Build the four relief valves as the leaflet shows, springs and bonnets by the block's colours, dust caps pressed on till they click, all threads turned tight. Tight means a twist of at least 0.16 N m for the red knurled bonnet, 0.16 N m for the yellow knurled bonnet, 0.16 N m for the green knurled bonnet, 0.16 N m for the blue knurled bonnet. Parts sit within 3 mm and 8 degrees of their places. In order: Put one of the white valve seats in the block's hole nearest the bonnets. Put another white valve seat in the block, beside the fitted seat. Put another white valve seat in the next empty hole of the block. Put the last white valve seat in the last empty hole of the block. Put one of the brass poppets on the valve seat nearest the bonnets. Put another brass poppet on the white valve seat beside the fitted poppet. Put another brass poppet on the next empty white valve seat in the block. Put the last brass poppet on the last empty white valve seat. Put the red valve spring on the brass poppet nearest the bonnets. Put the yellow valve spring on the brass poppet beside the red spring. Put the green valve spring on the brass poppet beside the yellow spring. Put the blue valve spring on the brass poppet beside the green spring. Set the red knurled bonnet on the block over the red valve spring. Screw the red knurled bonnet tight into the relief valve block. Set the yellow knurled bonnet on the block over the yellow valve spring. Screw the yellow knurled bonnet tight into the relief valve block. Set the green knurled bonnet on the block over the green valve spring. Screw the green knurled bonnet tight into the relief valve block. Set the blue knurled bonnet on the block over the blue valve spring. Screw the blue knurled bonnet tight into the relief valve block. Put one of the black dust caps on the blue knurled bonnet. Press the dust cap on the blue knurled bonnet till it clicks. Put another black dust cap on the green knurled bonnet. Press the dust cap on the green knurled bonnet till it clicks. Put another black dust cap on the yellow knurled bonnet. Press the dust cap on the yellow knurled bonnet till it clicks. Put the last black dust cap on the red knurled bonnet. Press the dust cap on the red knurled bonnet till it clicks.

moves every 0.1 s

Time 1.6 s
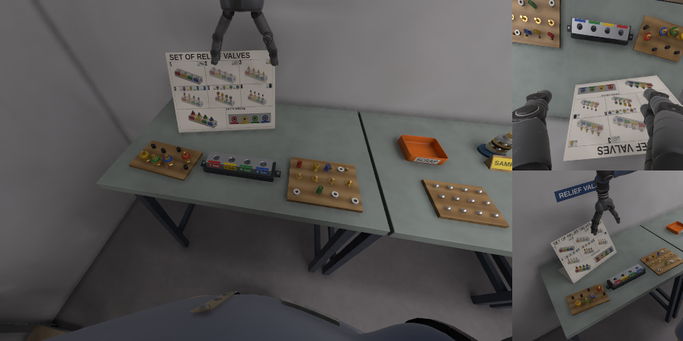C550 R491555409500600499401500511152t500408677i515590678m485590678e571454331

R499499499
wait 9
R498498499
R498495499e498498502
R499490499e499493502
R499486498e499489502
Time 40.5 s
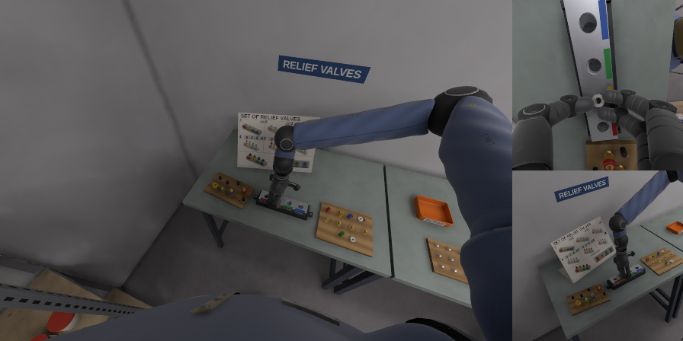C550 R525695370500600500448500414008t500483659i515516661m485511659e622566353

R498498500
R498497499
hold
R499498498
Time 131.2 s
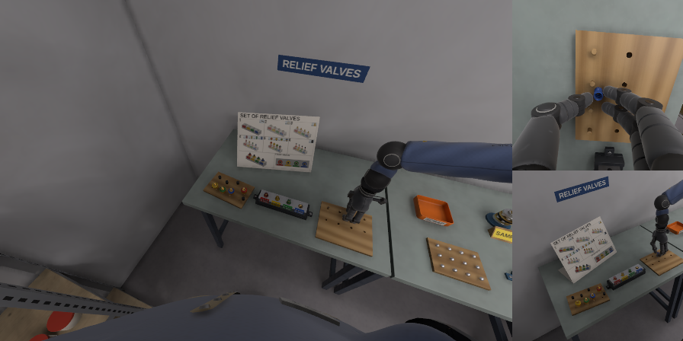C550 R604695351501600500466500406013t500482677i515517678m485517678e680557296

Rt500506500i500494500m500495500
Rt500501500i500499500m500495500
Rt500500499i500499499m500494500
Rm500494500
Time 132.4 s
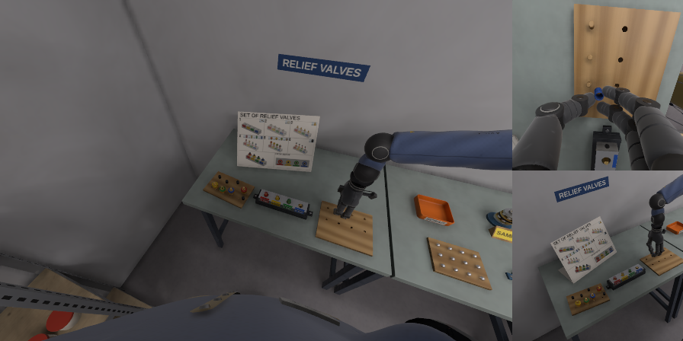C550 R589688354500600500466500406005t500486677i515517679m485509677e673553308

R442488509e469500543
R443489509e466499543
R446490508e465499540
R451491507e468501534
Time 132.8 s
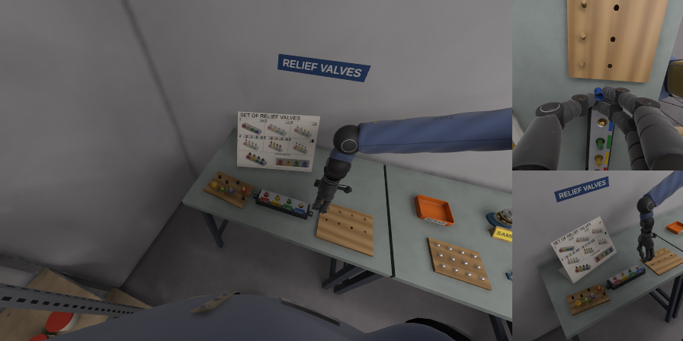C550 R566684357501600500466500406005t500486677i515517679m485509677e658553327

R458493507500500501500e472500527
R467496505e477503520
R476497504
R483500501
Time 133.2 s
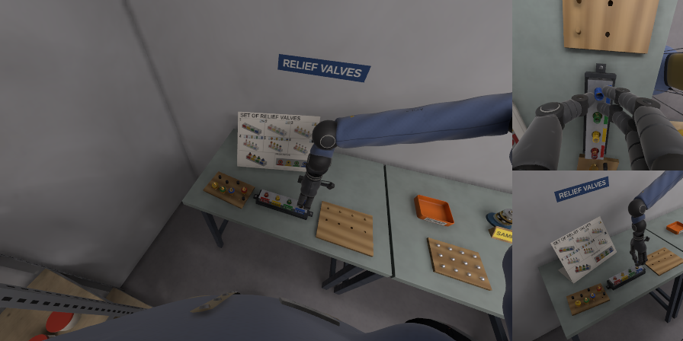C550 R551683360500600500466500406005t500486677i515517679m485509677e647553337

R491501500
R495501499
R497501499
hold
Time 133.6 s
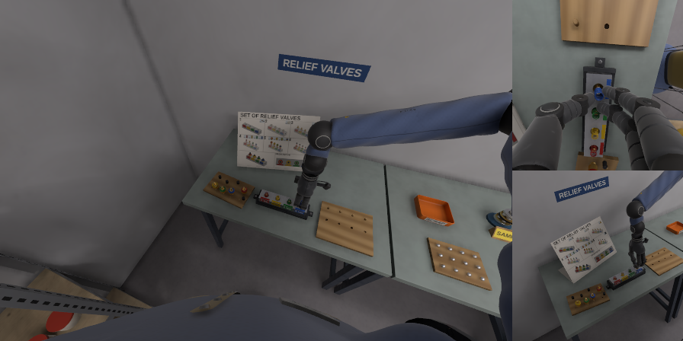C550 R549683360500600500466500406005t500486677i515517679m485509677e645554339

R499499499
hold
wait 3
R499500499
R499502499
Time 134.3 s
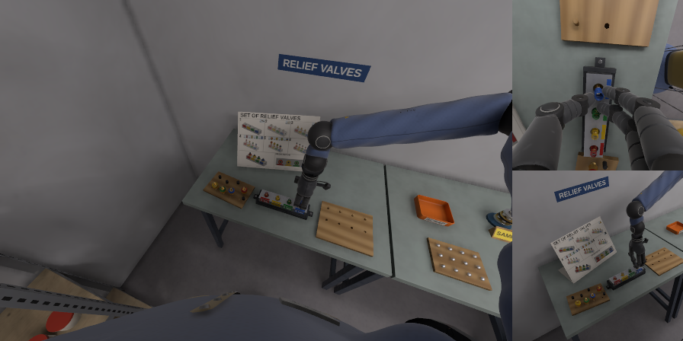C550 R549684360500600500466500406005t500486677i515517679m485509677e645554339

R499503499
R499504499
R499504499
R499504499
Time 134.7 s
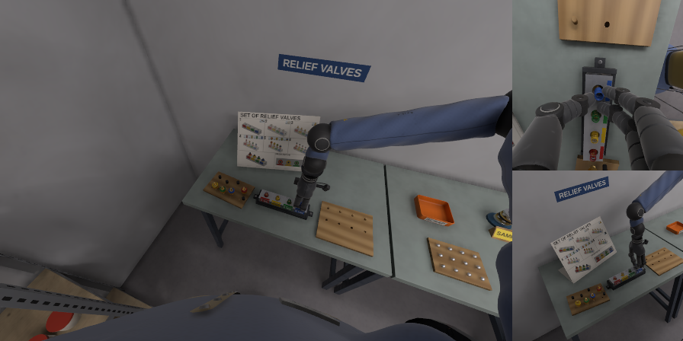C550 R549686360500600500466500406005t500486677i515517679m485509677e645556339

R498503500
R498504500
R499503499
hold
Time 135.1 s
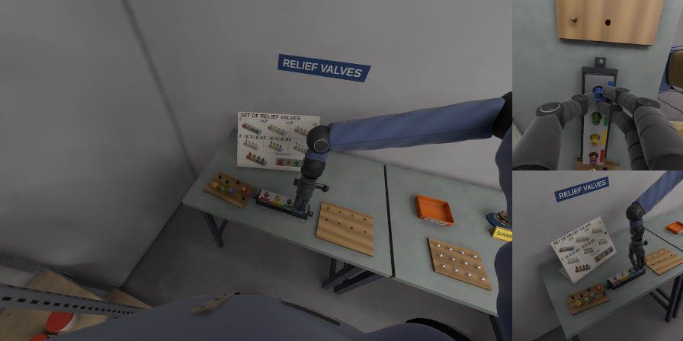C550 R549688360500600500466500406005t500486677i515517679m485509677e645557339

hold
hold
Rt500501500i500497499
Rt500499500i500499500
Rt500499500i500502500m500502500
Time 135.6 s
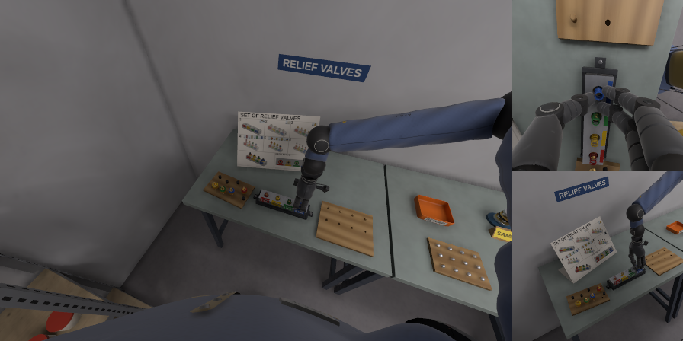C550 R549688360500600500466500406006t500485678i515517679m485509677e645557339

Rt500498500i500503500m500503500
Rt500497500i500504500m500505500
Rt500492499i500507499m500510500
Rt500488499i500510499m500515500
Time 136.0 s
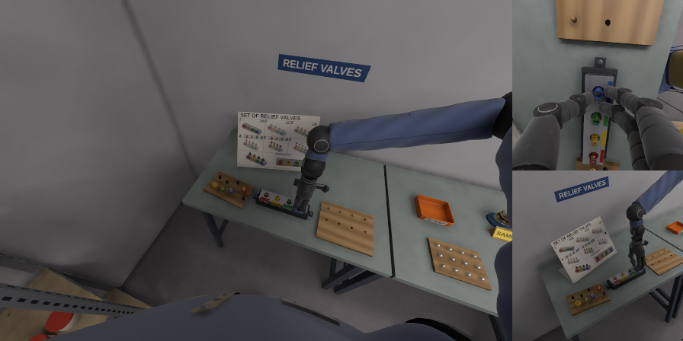C550 R549688360500600500466500406015t500481677i515521679m485514677e645557339

Ri500506499
Rt500495500m500508501
hold
R496496500501499499500
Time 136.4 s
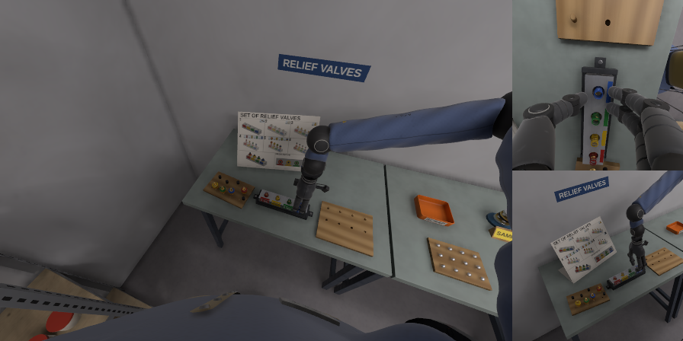C550 R549688360500600500466500406033t500472677i515527678m485527678e645557339

R491490502501497499500
R478488507500490500500
R462490513500479500500e468493523
R448494517500469499500
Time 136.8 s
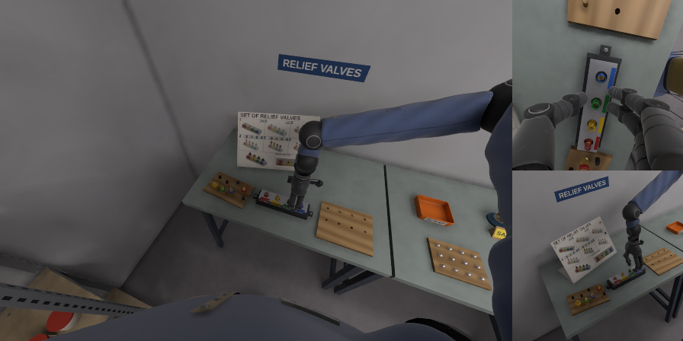C550 R540684364500600500482500402033t500472677i515527678m485527678e636555345

R440495520500461499500e444493534
R438496520500456499500
R437496521500454500500e440490529
R438497519500455500500
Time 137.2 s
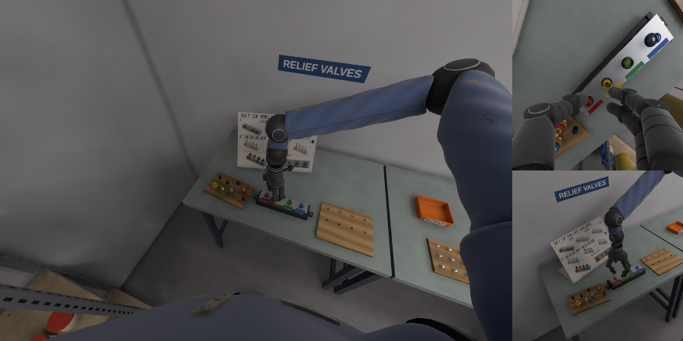C550 R515684372501600500543499410033t500472677i515527678m485527678e611551359

R440496520500457500500
R445495518500462500500
R453497515501470501500
R464497511501479501500
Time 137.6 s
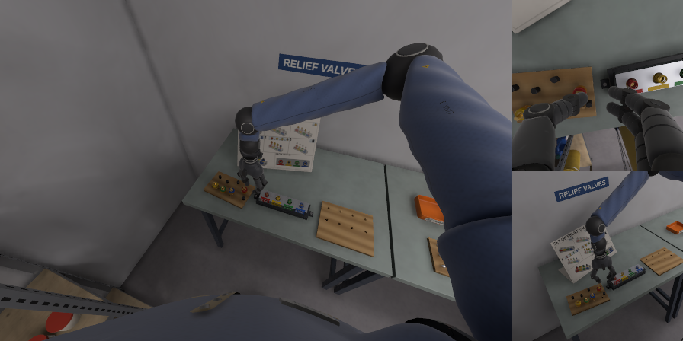C550 R492682380501600499584499446033t500472677i515527678m485527678e587548366

R475498508501487501500e475496505
R484498505501494500500e484497503
R490498502
R495500500500500500500
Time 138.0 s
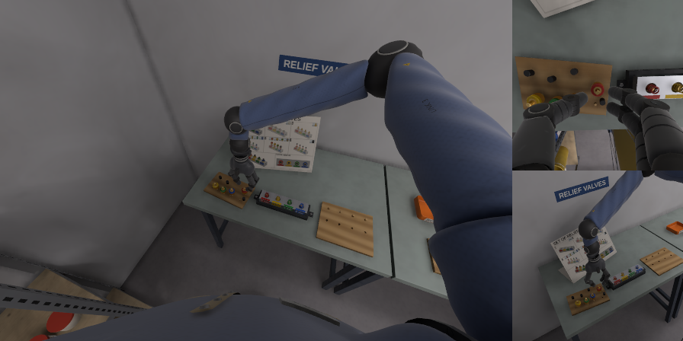C550 R484682383501600500590499457033t500472677i515527678m485527678e579547368

hold
hold
hold
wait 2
R499507499
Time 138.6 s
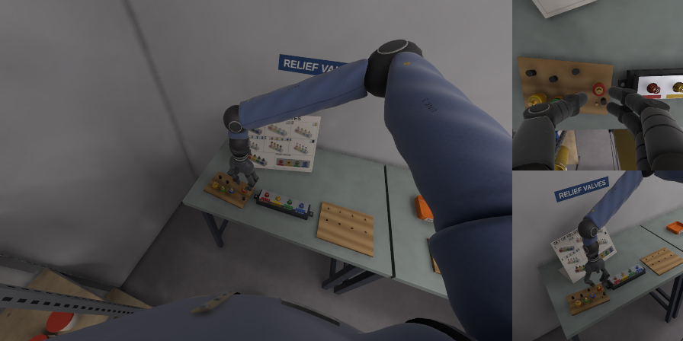C550 R484682383500600500590500457033t500472677i515527678m485527678e579547368

R500516500
R500523499
R500524499
R499519499
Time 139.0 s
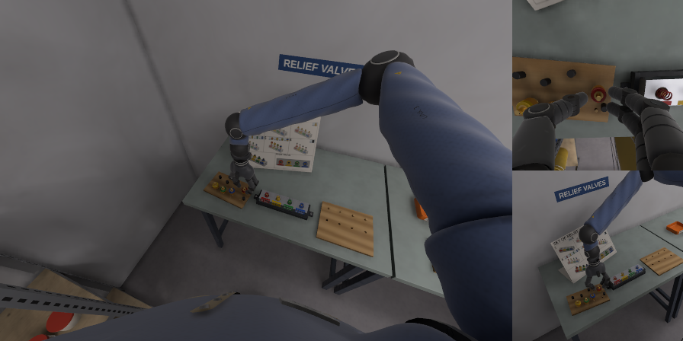C550 R484691383501600500590499457033t500472677i515527678m485527678e578553368

R499511500
R499505499
hold
hold
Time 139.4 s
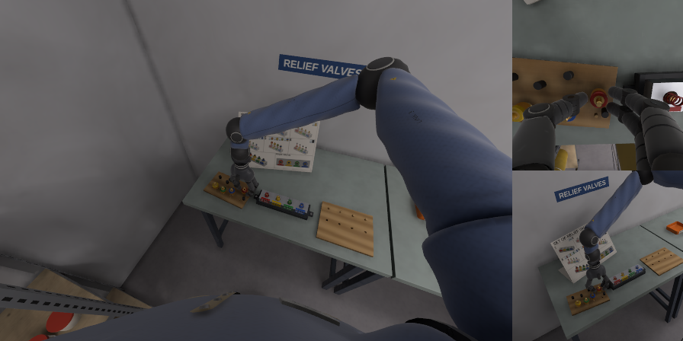C550 R484694383501600500590500457033t500472677i515527678m485527678e577555368

Rt500505500i500495500m500495500
hold
Rt500505500i500495500m500494500
Rt500505500i500495500m500494500
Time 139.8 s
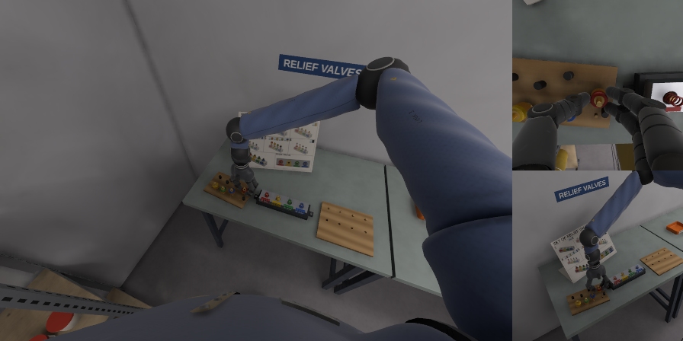C550 R484694383500600500590500457023t500476677i515522678m485522678e577555368

Rt500502500i500495500m500494500
Ri500499500m500499500
Rt500505498i500497498m500497498
R499499499t500509497i500495498m500495498
R499497499t500512496i500493497m500492497
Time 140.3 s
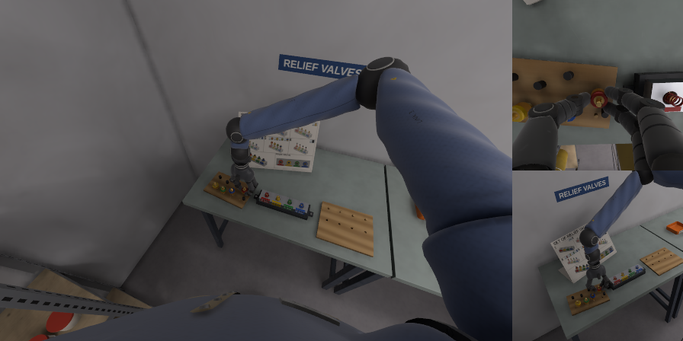C550 R484694383500600500590500457020t500478677i515521678m485521678e577555368

R501489498
R504481496500497500500i500492497m500491497
R515476491502484500500
R526475487505468499500i500492498e523466495
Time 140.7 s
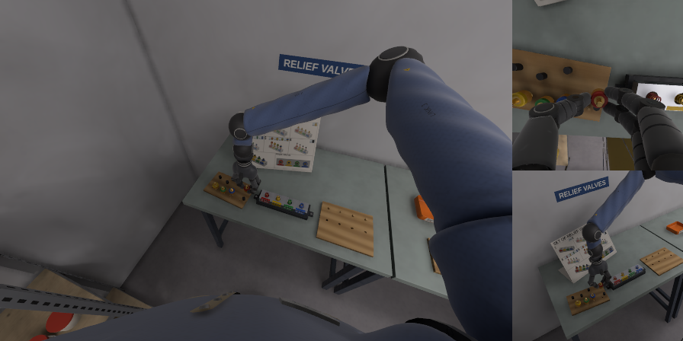C550 R489687381500600503596501472020t500478677i515521678m485520678e582550367

R532479485507458499500e527462493
R531485484508454499500e531469491
R530489486508455500500e537478489
R529493486506456501500e543485486
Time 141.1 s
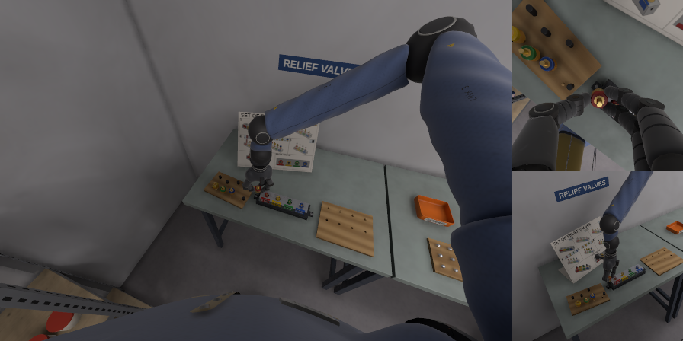C550 R502681375495599513593500537020t500478677i515521678m485520678e594536364

R529492487505459503500e549486482
R529493486505461504500e550481479
R526494488504467504500e545485479
R521496490502477502500e533493484
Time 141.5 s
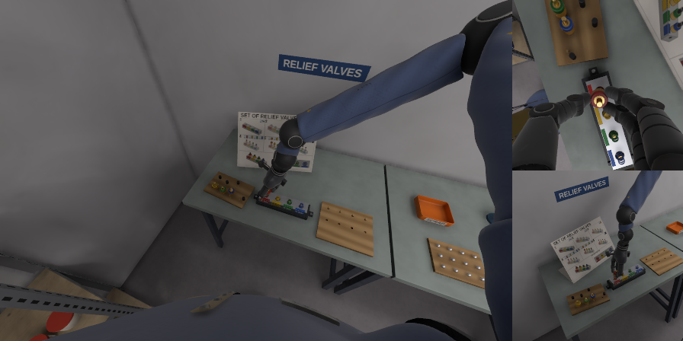C550 R514679371482597514562500578020t500478677i515521678m485520678e613528356

R514499493500487500500
R506500497
R502502498
R500500499500500500500
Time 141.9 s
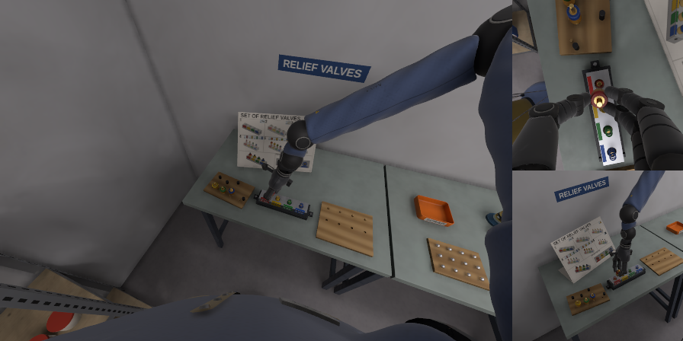C550 R517680369482598512556500583020t500478677i515521678m485520678e618528354

hold
hold
hold
hold
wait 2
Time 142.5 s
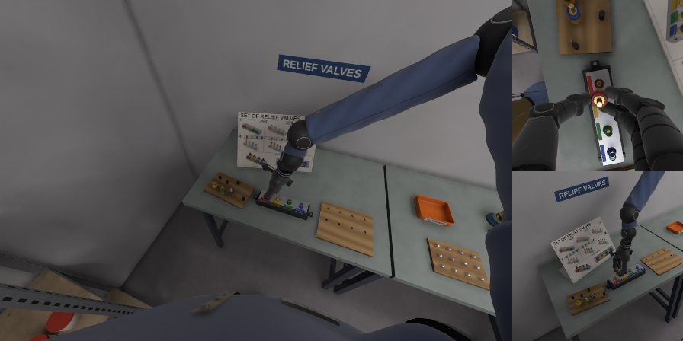C550 R517680369481597512556500583020t500478677i515521678m485520678e618528354

R498500499
R497501500
R496502502
R495502502
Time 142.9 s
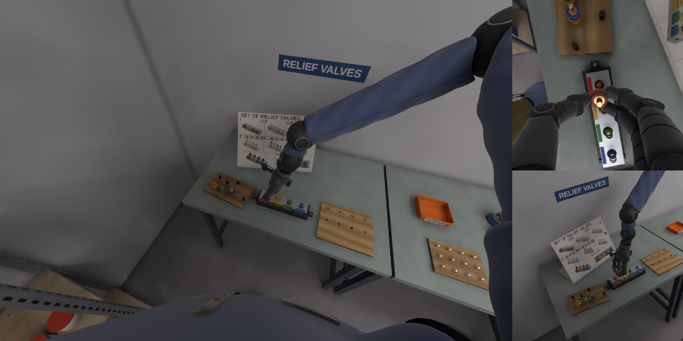C550 R516681370481597512556500583020t500478677i515521678m485520678e618529354

R495503502
R495502502
R495501502
R495500501
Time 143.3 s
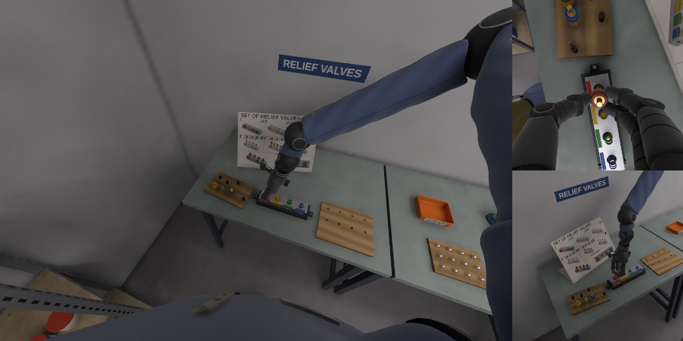C550 R515682371481597512556500583020t500478677i515521678m485520678e616530355

R495499501
R495499501
R495499502
hold
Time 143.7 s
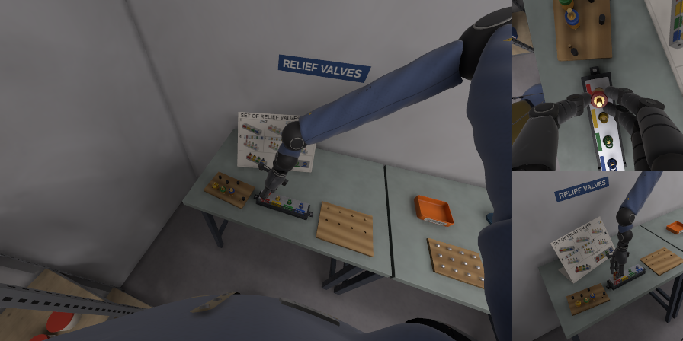C550 R513683372481597512556500583020t500478677i515521678m485520678e614531356

R498499500
R498500499499500499500
R497500500497500496500
R496500501496500492500
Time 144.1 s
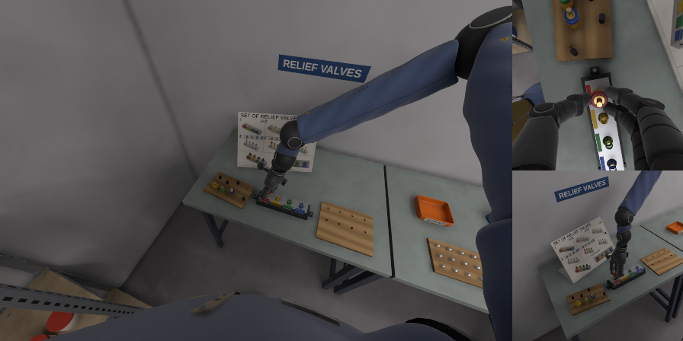C550 R512683372484598510556500583020t500478677i515521678m485520678e611530357

R494499502494500490500
R494500502494500490500
R496501501494500491500
R498502500496500493500
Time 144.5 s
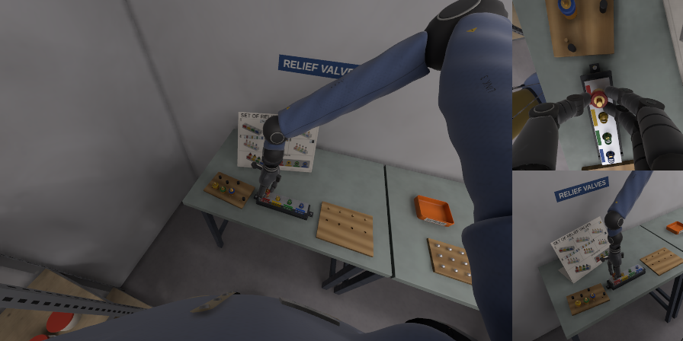C550 R512684373497600502556500583020t500478677i515521678m485520678e598528362

R499502500
R499503499
R499503499
R499503499
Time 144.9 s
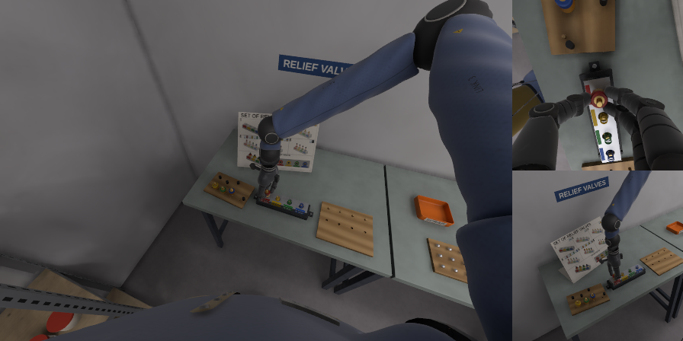C550 R512686373500600500556500583020t500478677i515521678m485520678e594529363

R499503499
R499502499
hold
R499499499
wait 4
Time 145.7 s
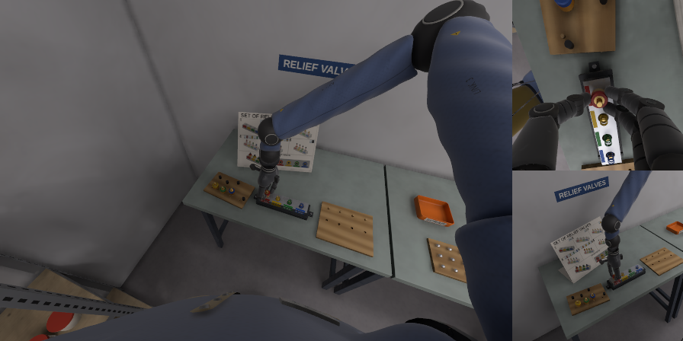C550 R512687373500600501556500583020t500478677i515521678m485520678e594530363

hold
R499499500500511500500
R499499500500525500500
R500499500500538500500
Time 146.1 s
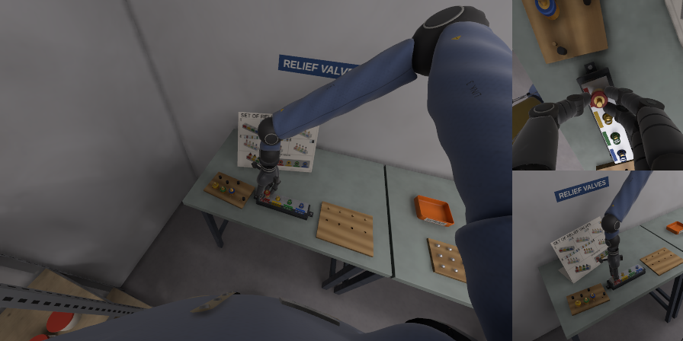C550 R512687373500600500574500567019t500478677i515520678m485520678e596532363

R500499500500546500500
R499499500500550500500e514519498
R499499500500551500500
R500499500500551500500e511518498
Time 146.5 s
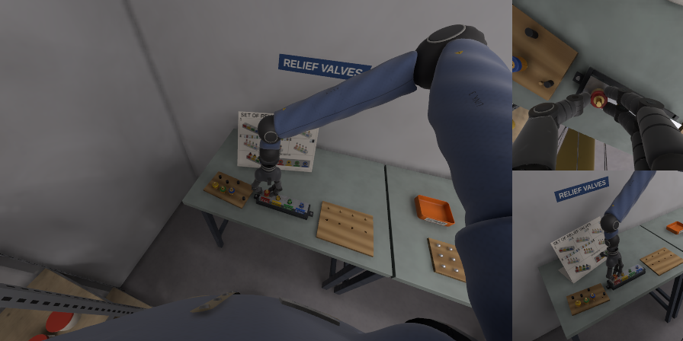C550 R512686374500600500600500500019t500478677i515520678m485520678e601539362

R500499500500551500500
R500499500500551500500
R500499500500551500500e511518497
R500499500500551500500
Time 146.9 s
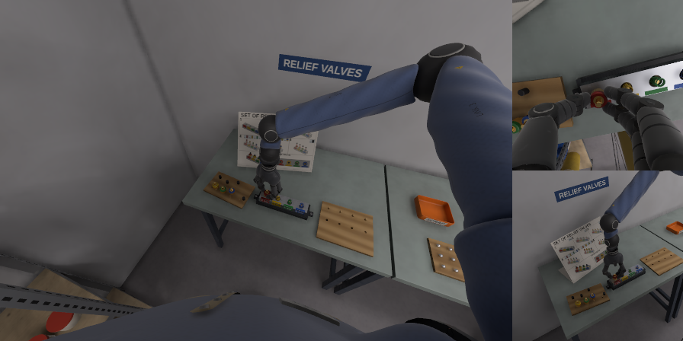C550 R512686374500600500573500431019t500478677i515520678m485520678e605546361

R500499499501550500500
R500498499501549500500e508516497
R500499499500549500500
R500499499500549500500e507515497
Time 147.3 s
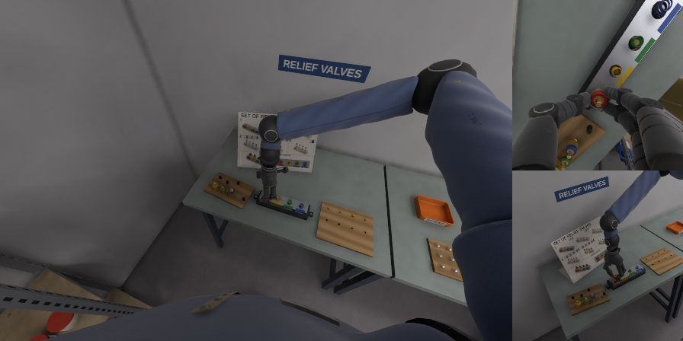C550 R512687374500600500508500400019t500478677i515520678m485520678e608554360

R500498499500549500500
R500498499500549500500
R500499499500549500500e508515496
R500498499500549500500
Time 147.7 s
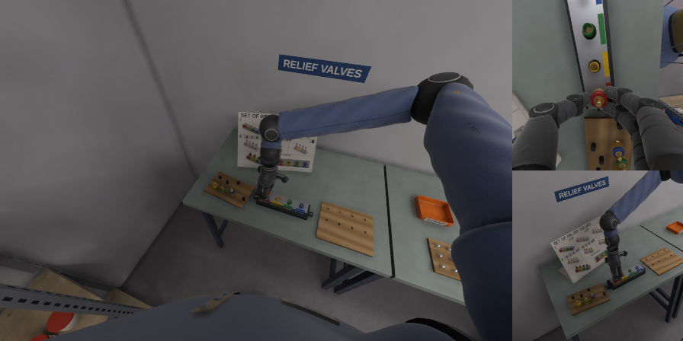C550 R512687374500600500440500420019t500478677i515520678m485520678e611560359

R500498499500549500500e505511497
R499499498501549500500
R499498498501549500500
R499498498500549501500
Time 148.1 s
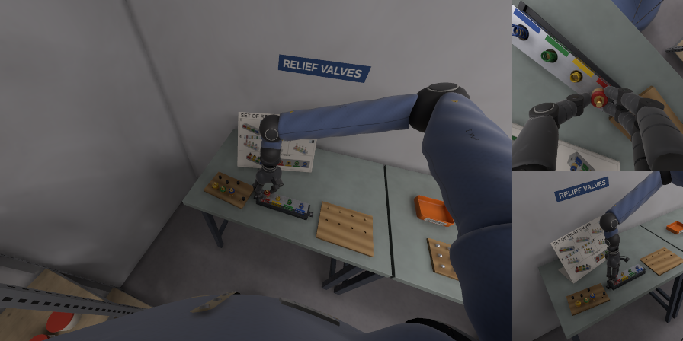C550 R512687374500600500402500480019t500478677i515520678m485520678e612566357

R499499499500549501500e505513496
R499498499500549500500
R499498499500549500500
R499498499500549500500e502512497
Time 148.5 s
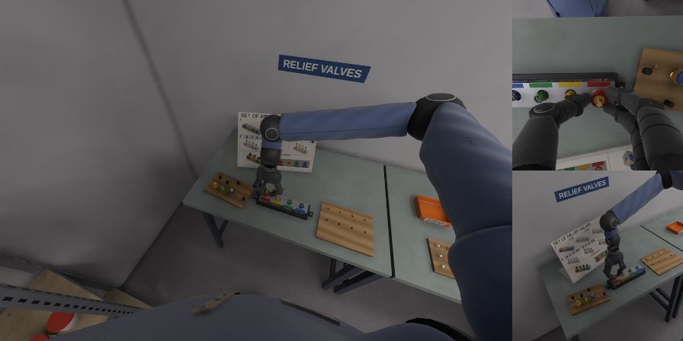C550 R512687373500600500413500550019t500478677i515520678m485520678e614571356

R499498499500549500500
R498498499500549500500e503510497
R498498499501543500500e499492502
R498498499501535500500e495471507
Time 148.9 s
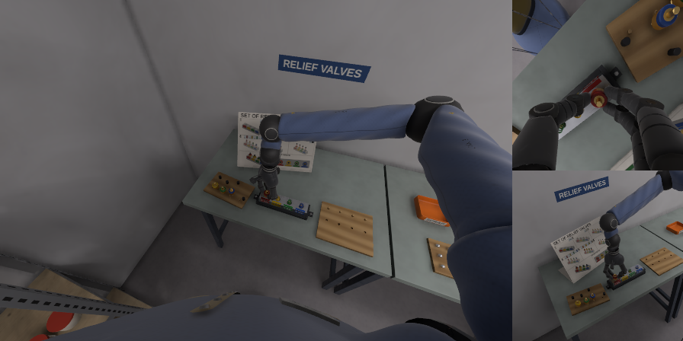C550 R512687373500600500463500593019t500478677i515520678m485520678e614573356

R499498500500521500500e496473506
R499498500500508500500
hold
hold
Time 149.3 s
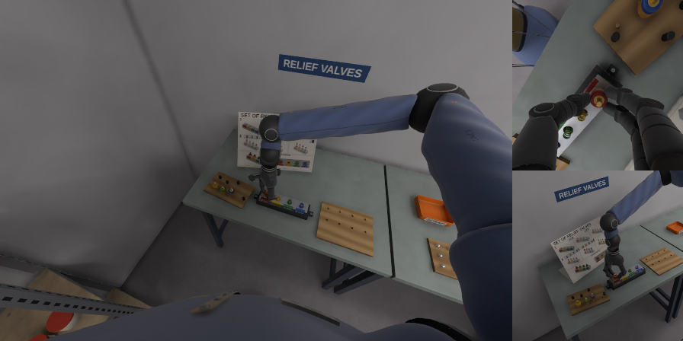C550 R512687373500600500475500597019t500478677i515520678m485520678e612566358

Rt500506498i500496499m500496499e500492501
R499497500500497500500t500501500i500499500m500499500e499486502
R499497500500488500500t500499500i500501500m500501500e495478504
R499497500500477500500t500498500i500503500m500503500
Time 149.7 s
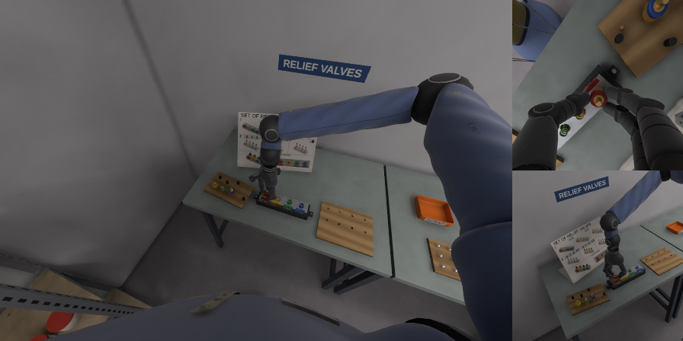C550 R512686373500600500464500593023t500476677i515521679m485521678e611560359

R499498499500465500500t500497500i500504500m500504500e497486502
R500499499500456500500m500504500
R500499499500454499500
R500499499500455499500t500499499
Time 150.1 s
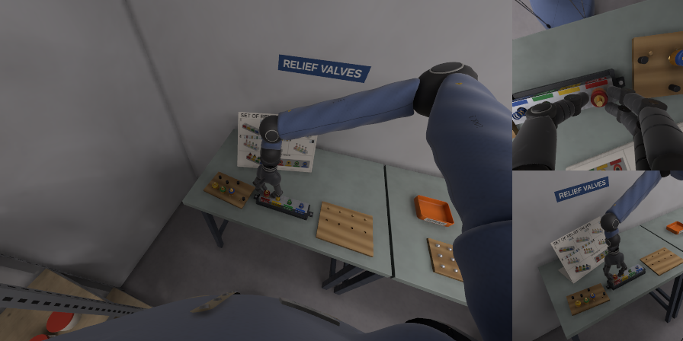C550 R512686373500600500416500554029t500474677i515525679m485525678e609555360

R499499500500456500500t500500499i500500499
R499499500500455500500
R498499500500453499500
R498498500500451499500
